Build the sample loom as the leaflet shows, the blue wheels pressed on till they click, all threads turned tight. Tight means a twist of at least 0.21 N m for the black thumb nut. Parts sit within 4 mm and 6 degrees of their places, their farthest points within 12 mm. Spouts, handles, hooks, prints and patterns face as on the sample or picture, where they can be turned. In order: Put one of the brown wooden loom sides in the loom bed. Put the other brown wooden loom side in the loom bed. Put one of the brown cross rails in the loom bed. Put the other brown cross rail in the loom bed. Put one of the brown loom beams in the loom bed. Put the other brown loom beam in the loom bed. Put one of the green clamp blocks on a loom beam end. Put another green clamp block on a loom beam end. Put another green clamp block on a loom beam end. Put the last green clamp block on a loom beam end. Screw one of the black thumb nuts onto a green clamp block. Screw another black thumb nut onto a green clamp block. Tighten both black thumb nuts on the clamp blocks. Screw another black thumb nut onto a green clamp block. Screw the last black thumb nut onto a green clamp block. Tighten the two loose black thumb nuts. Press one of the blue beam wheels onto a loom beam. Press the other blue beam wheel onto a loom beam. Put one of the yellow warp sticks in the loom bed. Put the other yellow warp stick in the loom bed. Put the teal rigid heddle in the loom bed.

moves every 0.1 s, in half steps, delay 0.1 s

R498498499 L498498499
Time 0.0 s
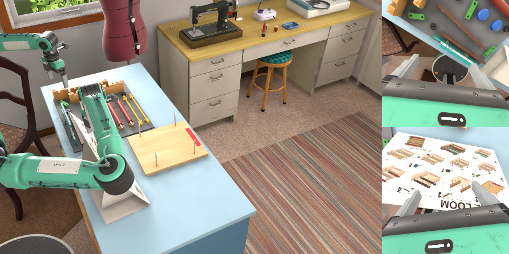C541 R407753530500600500577500436110e437710444 L338757633500600500577500437110e246713643

R498494499 L498494499
R498484499e501486503 L498484499e503486499
R496468498e501472503 L496468498e502472501
R496456498e500460504 L496456498e502460501
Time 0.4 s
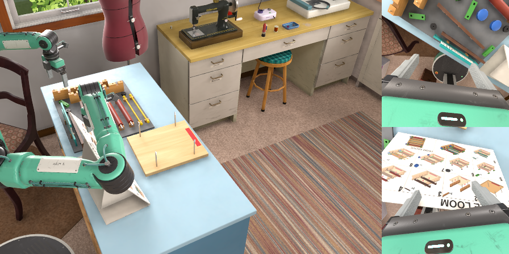C541 R407751530500600500577500436110e437709444 L338754633499600500577500437110e247712643

R496450498e500458504 L496450498e504458500
R498456499e500462504 L498456499e504464500
R498464499e501466503 L498464499e504468500
R498466499e501468503 L498468499e504470502
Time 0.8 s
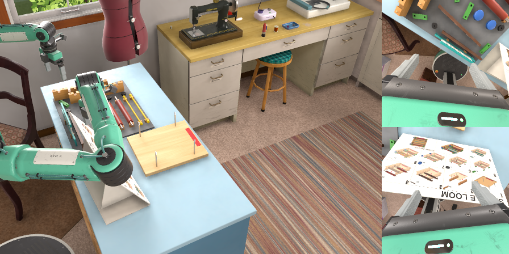C541 R407741530500600500577500436110e437701444 L337745633500600500577500437110e247703643

R498462499e501464503 L498464499e504466502
R496456498e501460503 L496458498e504460500
R496460498e501462503 L496460498e503462499
R496466498e501468503 L496464498e504468500
